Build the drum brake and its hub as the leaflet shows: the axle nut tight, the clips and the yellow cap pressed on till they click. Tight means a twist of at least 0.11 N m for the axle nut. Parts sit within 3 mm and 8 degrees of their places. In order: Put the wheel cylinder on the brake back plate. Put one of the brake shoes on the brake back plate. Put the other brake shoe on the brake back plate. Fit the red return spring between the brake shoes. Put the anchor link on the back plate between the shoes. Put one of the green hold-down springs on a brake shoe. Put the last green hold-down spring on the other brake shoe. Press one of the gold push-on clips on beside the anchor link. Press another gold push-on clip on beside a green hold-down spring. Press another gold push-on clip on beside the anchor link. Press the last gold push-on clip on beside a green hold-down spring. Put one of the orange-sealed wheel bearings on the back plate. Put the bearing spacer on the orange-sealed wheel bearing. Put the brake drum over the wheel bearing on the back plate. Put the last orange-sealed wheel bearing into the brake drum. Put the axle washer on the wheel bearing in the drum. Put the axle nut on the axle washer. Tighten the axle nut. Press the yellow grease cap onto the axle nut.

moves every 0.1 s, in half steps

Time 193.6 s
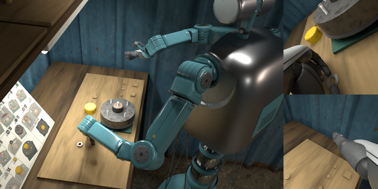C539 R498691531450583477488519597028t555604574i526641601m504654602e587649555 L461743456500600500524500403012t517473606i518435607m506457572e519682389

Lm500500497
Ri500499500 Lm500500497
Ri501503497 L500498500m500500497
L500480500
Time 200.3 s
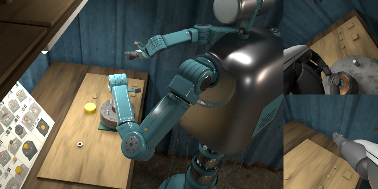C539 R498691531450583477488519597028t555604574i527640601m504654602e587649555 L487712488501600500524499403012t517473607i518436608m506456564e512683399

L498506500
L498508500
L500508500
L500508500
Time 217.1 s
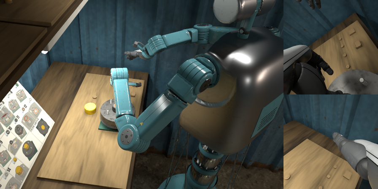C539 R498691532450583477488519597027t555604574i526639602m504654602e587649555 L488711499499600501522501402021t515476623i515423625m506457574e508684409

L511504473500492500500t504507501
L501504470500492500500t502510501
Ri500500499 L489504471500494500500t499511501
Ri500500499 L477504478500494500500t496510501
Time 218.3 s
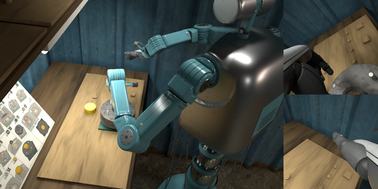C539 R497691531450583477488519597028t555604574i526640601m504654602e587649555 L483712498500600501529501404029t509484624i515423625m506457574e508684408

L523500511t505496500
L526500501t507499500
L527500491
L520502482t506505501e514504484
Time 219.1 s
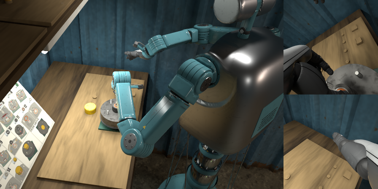C539 R498691531450583477488519597028t555604574i526640601m504654602e587649555 L488712494500600501530501404029t522484625i515423625m506457574e511685404

L474502487t493506500
L472500497t492502500
L473500507t492498500
L480498516t494494500
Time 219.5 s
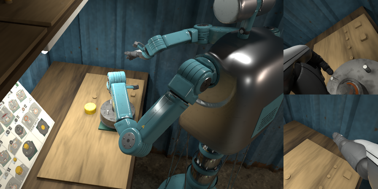C539 R498691531450583477488519597028t555604574i526640601m504654602e587649555 L483712494500600501530501405037t513492624i515423625m506457574e509683404

L488498521t497492500
L501500524t500492500
L508500521t501494499
L508500513t503495499
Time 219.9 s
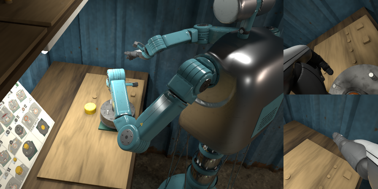C539 R497691531450583477488519597028t555604574i526641601m504654602e587649555 L483712498500600501529501404028t510483624i515423625m506457574e508684408

L505500506t505497500
Lt505499500
Lt505501501
Lt504502501
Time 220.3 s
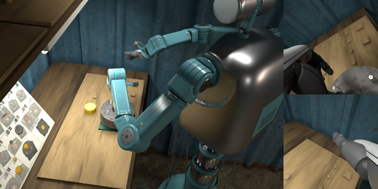C539 R498691531450583477488519597028t555604574i526641601m504654602e587649555 L483712499500600501529501404024t515479624i515423625m506457574e508684409

L510500503t503504501
L519500506t502505501
Ri500499500 L524500499
Ri500503496 L523502491t502506500
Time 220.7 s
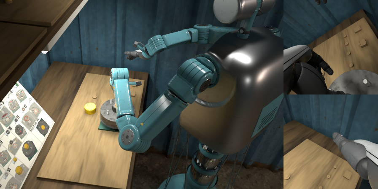C539 R498691532450583477488519597027t555604574i526639602m504654602e587649555 L487711499500600501529501404024t516479624i515423625m506457574e509685409

L518502482t502507500
L511502477t500508500
L501500474t498508500
L491502475t496508500
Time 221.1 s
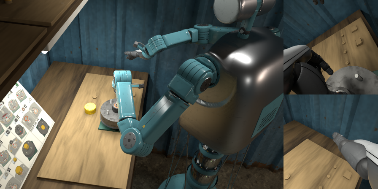C539 R498691531450583477488519597028t555604574i526641601m504654602e587649555 L489711495500600501530501405030t519485624i515423625m506457574e510685405

Ri500499500 L482500480t495506500
Ri501503496 L474500487t494503500
L472500497t494499500
L473500507t495496500
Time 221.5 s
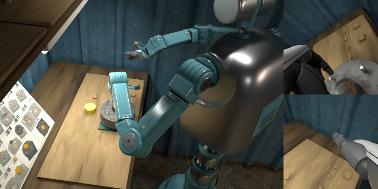C539 R498691531450583477488519597028t555604574i527640601m504654602e587649555 L484712493500600501530500405037t515492624i515423625m506457574e510683403

L479498514t496494500
Ri500499500 L486498522t498492500
Ri500503496 L497498525t500491500
L507500523t503492500
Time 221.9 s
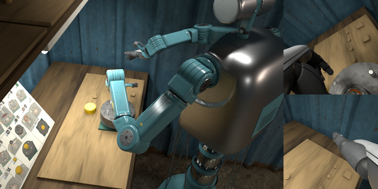C539 R498691531450583477488519597028t555604574i526640602m504654602e587649555 L482712497500600501529501404029t511484624i515423625m506457574e508683407

L514500519
L521500512t504497500
L525500503t504500501
Ri500499500 L524500495t503502501
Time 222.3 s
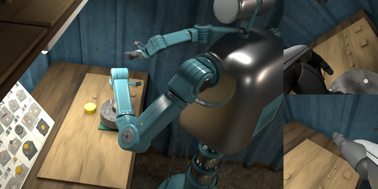C539 R498691531450583477488519597028t555604574i526641600m504654602e587649555 L486711499500600501530501404023t514478624i515423625m506457574e508685409

Ri500503496 L519502486t503504501
L514502478t503506500
L505502473t501508500
L495502474t499510500
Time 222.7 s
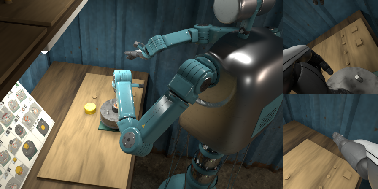C539 R498691532450583477488519597028t555604574i526641600m504654602e587649555 L489711496500600501530501404025t520480624i515423625m506457574e510684405

Ri500499500 L483502478t496509500
Ri501503497 L476500485t495507500
L471500493t493504500
L470500503t493500500
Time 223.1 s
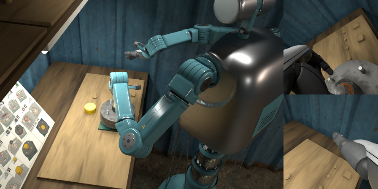C539 R498691531450583477488519597029t555604574i527642599m504654602e587649555 L485712493500600501530500405037t517492624i515423625m506457574e509683402

Ri500500499 L475498513t493496500
Ri500500499 L482498520t495493500
Ri500500499 L493498525t498491500
Ri500503496 L501498524t501491500
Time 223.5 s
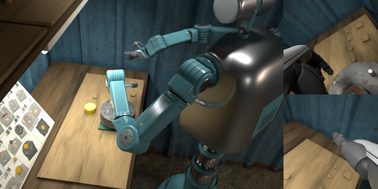C539 R497691531450583477488519597028t555604574i527640602m504654602e587649555 L482712497500600501529501404031t510486624i515423625m506457574e507683406

L512498521t504493500
L520500514t504496500
L523500505t506498500
L524500497t505501500
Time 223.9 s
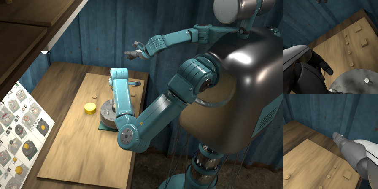C539 R498691531450583477488519597028t555604574i526640601m504654602e587649555 L486711499500600501530501404024t514478624i515423625m506457574e508684409

L521502488
L516502482t503505501e514504482
L507502475t502508501
L497500474t500509501
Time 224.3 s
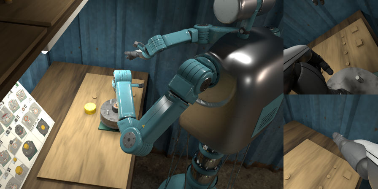C539 R498691532450583477488519597028t555604574i526640601m504654602e587649555 L489711496500600501530501404022t521477624i515423625m506457574e510685406

L487502477t496510501
L478502480t493510501
L473500491t493505500
L470498499t491501499
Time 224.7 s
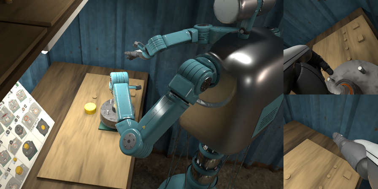C539 R498691531450583477488519597028t555604574i526640601m504654602e587649555 L485712493500600501530501405036t516491625i515423625m506457574e510683402

L475500511t494497499
L480498518t496494499
L491500523t499494500
L501500524t501494500
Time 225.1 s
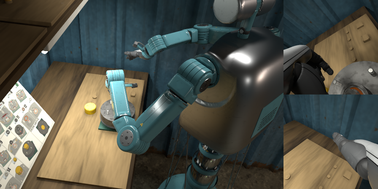C539 R498691531450583477488519597028t555604574i526640601m504654602e587649555 L482712497500600501529501404032t510487624i515423625m506457574e508683406

L512500521t503494500
L518500516t504496500
L523500507t505498501
L526500499t506501501
